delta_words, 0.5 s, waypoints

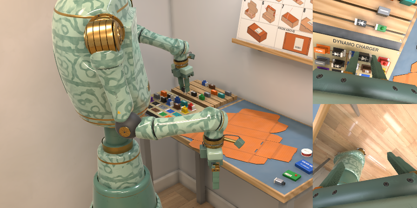R 137 869 1244, 0 100 0, -2 0 -100, 110. L 79 854 1954, 8 100 5, 59 -1 -81, 31. Base. Camera 927, -3 43 90, 100 7 0

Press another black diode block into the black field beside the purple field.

R right 0 L left 109 down 14 near 3 tipaway 0 close 30 B500500500
